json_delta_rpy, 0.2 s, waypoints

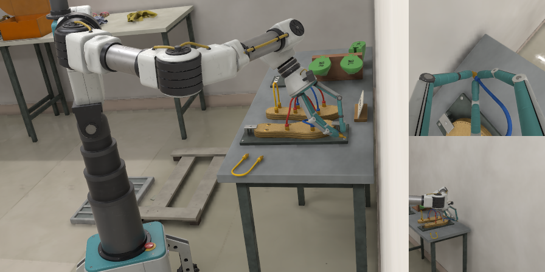R 685 -386 870, 42 -38 -82, -84 18 -51, 11, tips 0 -17 199, 10 2 198, -9 2 197. Base. Camera 232 -1623 1511, 7 91 -42, 98 -15 -16

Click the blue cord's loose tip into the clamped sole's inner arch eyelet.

{"arm": {"position": {"x": -7.8, "y": 82.1, "z": 100.0}, "rotation": {"roll": -10.7, "pitch": 26.2, "yaw": 48.2}, "grip": 0.00, "thumb": {"thumb_x": 0.0, "thumb_y": -0.2, "thumb_z": 0.1}, "index": {"index_x": -14.7, "index_y": -1.6, "index_z": -4.9}, "middle": {"middle_x": 14.6, "middle_y": -2.2, "middle_z": -5.0}}, "base": {"forward": -0.1, "left": 0.3, "turn_left": 0.0}}
